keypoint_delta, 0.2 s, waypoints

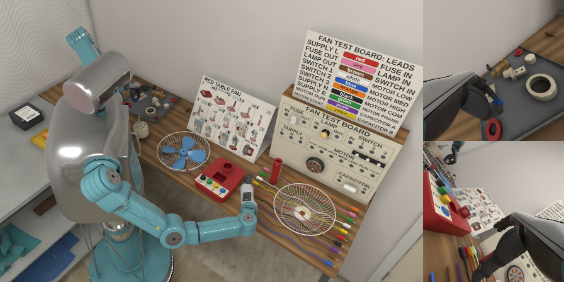R 191 1189 880, 30 70 64, -11 -65 76, 96, tips 15 -12 123, 21 106 124, 4 106 125. L -395 1217 1525, 0 100 0, -43 0 -90, 7, tips 15 -33 124, 16 -65 125, 7 -45 63. Base. Camera 1281, 2 71 70, 100 -2 0

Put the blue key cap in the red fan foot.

R500500500t500500500i500500500 L483467497503500505497500493t501489497i502511497m500500500
